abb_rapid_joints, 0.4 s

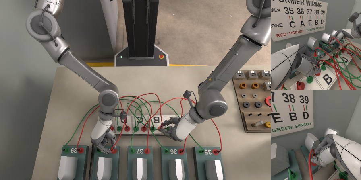R joints 65 32 -93 73 18 -59 153, 828 -121 93, 46 33 -82, 64 -77 5, 1, tips 17 39 135, 17 63 136, 7 48 68, -11 46 60. L joints 82 40 -126 75 55 16 90, 740 97 105, -21 -52 -83, -93 37 1, 1, tips 16 -37 135, 17 -61 137, 7 -48 68, -11 -47 60. Torso joints 829. Base. Camera 888 8 844, -40 -4 -92, -1 100 -4
T_ROB_R: MoveAbsJ [65.2,31.8,-93.4,72.9,18.0,-58.7,152.9], vmax, fine, tool0;
T_ROB_R: g_MoveTo 1.0;
T_ROB_R: Set_thumb [16.5,38.7,135.0];
T_ROB_R: Set_index [17.1,63.5,136.4];
T_ROB_R: Set_middle [7.2,48.4,68.0];
T_ROB_R: Set_ring [-10.7,46.2,60.3];
T_ROB_L: MoveAbsJ [82.4,40.2,-125.8,75.3,55.3,15.7,90.3], vmax, fine, tool0;
T_ROB_L: g_MoveTo 1.2;
T_ROB_L: Set_thumb [16.3,-37.5,135.3];
T_ROB_L: Set_index [17.0,-61.4,136.9];
T_ROB_L: Set_middle [6.7,-48.4,67.6];
T_ROB_L: Set_ring [-10.8,-47.0,60.2];
Set_torso [829.1];
Set_base [0.0,0.0,0.0];

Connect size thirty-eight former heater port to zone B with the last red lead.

T_ROB_R: MoveAbsJ [64.7,31.3,-93.4,71.9,17.5,-58.1,153.1], vmax, fine, tool0;
T_ROB_R: g_MoveTo 0.0;
T_ROB_R: Set_thumb [18.4,51.3,131.0];
T_ROB_R: Set_index [19.3,51.4,132.8];
T_ROB_R: Set_middle [7.1,48.4,67.9];
T_ROB_R: Set_ring [-10.7,46.2,60.2];
T_ROB_L: MoveAbsJ [81.6,39.6,-125.7,74.3,55.3,16.0,90.1], vmax, fine, tool0;
T_ROB_L: g_MoveTo 0.0;
T_ROB_L: Set_thumb [19.3,-59.5,127.3];
T_ROB_L: Set_index [21.4,-39.2,127.9];
Set_base [0.0,0.1,0.0];
